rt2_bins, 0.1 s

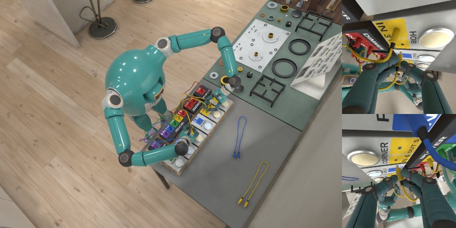R 458 -43 78, -30 74 -61, -95 -24 18, 4, tips 0 -10 145, 12 11 147, -12 11 146. L 455 120 81, -34 -69 -65, 94 -31 -16, 3, tips 0 11 145, 12 -8 146, -12 -9 146. Base. Camera 915 -516 1475, -39 30 -87, 77 62 -13

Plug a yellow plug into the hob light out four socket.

0 128 128 128 128 128 128 255 128 128 128 128 128 128 128 128 128 128 128 128 128 128 128 255 128 128 128 128 128 128 128 128 128 128 128 128
